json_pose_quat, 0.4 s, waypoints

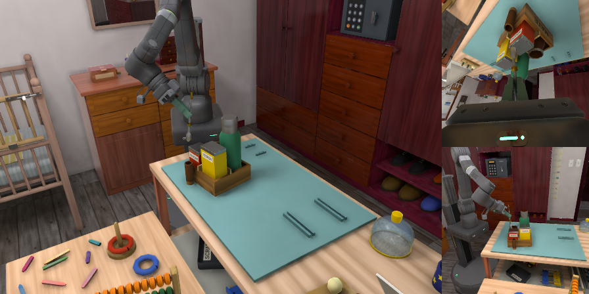R 548 -62 1033, 35 62 -70, -93 29 -21, 6. Camera 1601 -97 1468, -87 11 -47, 15 99 -4
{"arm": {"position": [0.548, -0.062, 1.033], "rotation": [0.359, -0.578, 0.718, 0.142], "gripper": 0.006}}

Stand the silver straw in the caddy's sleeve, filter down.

{"arm": {"position": [0.585, -0.084, 0.993], "rotation": [0.363, -0.459, 0.783, 0.210], "gripper": 0.000}}
